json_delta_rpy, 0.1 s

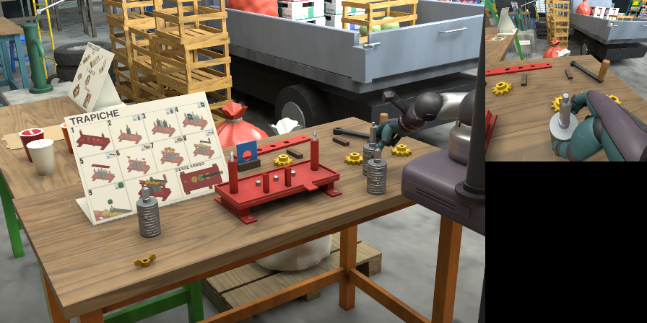R 484 -62 79, 30 46 -84, 84 -54 0, 46, tips 15 17 124, 24 78 125, 6 79 125, -10 40 61, -21 40 55. Base. Camera -736 1049 707, 81 -44 -37, -49 -87 -5

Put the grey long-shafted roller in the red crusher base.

{"arm": {"grip": 0.33, "ring": {"ring_x": 0.2, "ring_y": 0.7, "ring_z": -2.4}, "little": {"little_x": -0.9, "little_y": 0.0, "little_z": -2.0}}}
